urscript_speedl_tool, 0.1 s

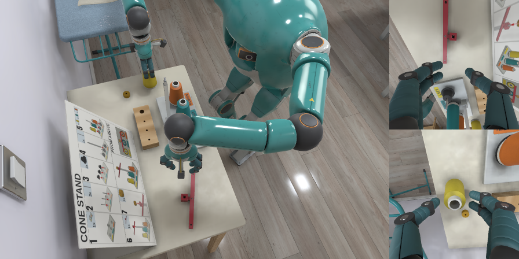R -167 866 764, 0 100 1, 25 0 -97, 55, tips 0 -36 145, 12 36 146, -12 36 146. L -23 832 342, 1 100 0, -100 1 2, 42, tips 0 30 145, 12 -29 147, -12 -29 147. Base. Camera 964, 2 87 49, 100 -2 0

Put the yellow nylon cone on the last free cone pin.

speedl(in_tool([-0.004, -0.003, 0.020, 0.00, 0.00, 0.00]), a=5) # right
rq_move(150) # right
set_thumb([0.000, -0.050, 0.000]) # right
set_index([0.000, 0.028, 0.000]) # right
set_middle([0.000, 0.025, 0.000]) # right
speedl(in_tool([0.000, 0.000, 0.000, 0.00, 0.00, 0.00]), a=5) # left
rq_move(171) # left
set_thumb([0.000, 0.000, 0.000]) # left
set_index([0.000, 0.000, 0.000]) # left
set_middle([0.000, 0.000, 0.000]) # left
set_base([0.000, 0.000, 0.00])
